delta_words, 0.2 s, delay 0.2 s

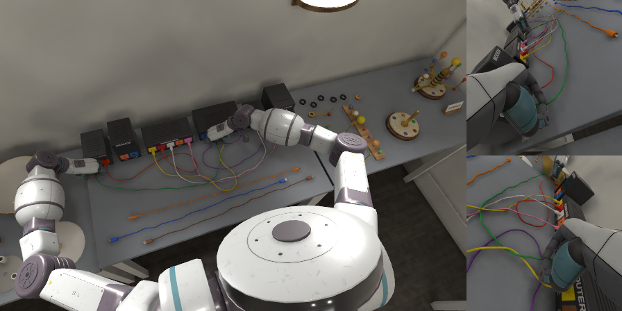R 2 1234 719, -3 100 9, -99 -2 -11, 0, tips 24 49 133, 27 69 136, 9 55 85. L -537 1234 528, -1 99 10, -91 4 -41, 0, tips 24 -48 133, 28 -68 136, 9 -55 85. Base. Camera 1269, 6 88 47, 100 -7 0

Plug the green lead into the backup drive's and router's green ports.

R left 3 away 10 tipnear 2 tipleft 2 open 1t500503499i500497498m500500500 L left 3 up 2 away 9 tipaway 1 tipright 2t501497499i501504498m500500500 B500500500
